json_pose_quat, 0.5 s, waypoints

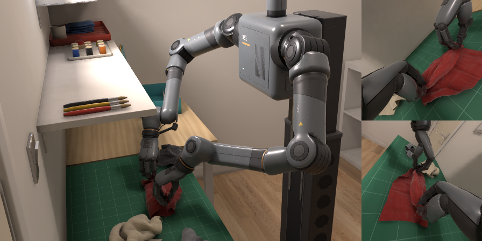R 482 -105 828, 0 3 -100, 47 88 2, 0, tips 17 43 121, 24 56 125, 6 56 123, -13 52 121. L 478 70 828, 4 -2 -100, -95 31 -4, 0, tips 17 -43 121, 24 -57 124, 6 -55 124, -13 -51 121. Base. Camera 732 1206 1581, -25 -89 -38, -95 29 -6
{"right": {"position": [0.482, -0.105, 0.828], "rotation": [0.004, -0.242, -0.970, -0.013], "gripper": 0.000, "thumb": [0.017, 0.043, 0.121], "index": [0.024, 0.056, 0.125], "middle": [0.006, 0.056, 0.123], "ring": [-0.013, 0.052, 0.121]}, "left": {"position": [0.478, 0.070, 0.828], "rotation": [0.008, -0.587, 0.809, -0.019], "gripper": 0.000, "thumb": [0.017, -0.043, 0.121], "index": [0.024, -0.057, 0.124], "middle": [0.006, -0.055, 0.124], "ring": [-0.013, -0.051, 0.121]}, "base": [0.000, 0.000, 0.000]}

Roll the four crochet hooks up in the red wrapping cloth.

{"right": {"position": [0.480, -0.106, 0.826], "rotation": [0.004, -0.244, -0.970, -0.012], "thumb": [0.019, 0.056, 0.116], "index": [0.023, 0.046, 0.121], "middle": [0.006, 0.053, 0.123]}, "left": {"position": [0.477, 0.070, 0.825], "rotation": [0.009, -0.589, 0.808, -0.022], "thumb": [0.019, -0.056, 0.116], "index": [0.023, -0.046, 0.120], "middle": [0.006, -0.052, 0.123]}}
